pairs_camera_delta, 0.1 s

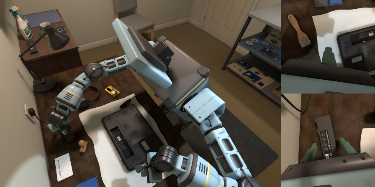R -482 201 994, -31 36 88, 71 -53 46, 75. L 16 368 742, -38 62 68, -7 -76 65, 0. Base. Camera 923, 2 -66 -75

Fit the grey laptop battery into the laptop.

R: position x=+0 y=+3 z=+2 rotation rx=-0.1 ry=+0.0 rz=+0.0 | L: position x=+0 y=+0 z=+0 grip=+1
